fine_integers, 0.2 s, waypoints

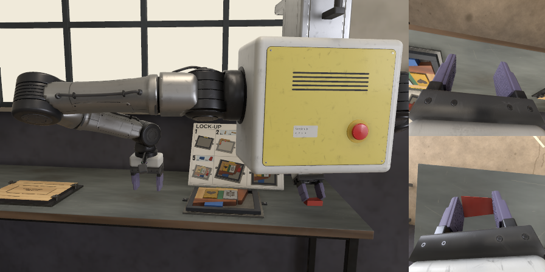R 295 -164 926, -61 -4 -79, -7 100 0, 49. L 304 388 973, 11 -2 -99, 21 98 0, 65. Base. Camera -685 307 1288, 98 -10 -15, -10 -100 1
29523,-16368,92552,876,-24767,282,4891,30400,38811,97345,3213,30145,-189,6535,0,0,0

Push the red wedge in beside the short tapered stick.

30867,-14490,92652,-1286,-24752,-463,3895,30427,38806,97339,3213,30146,-192,6535,3,20,4
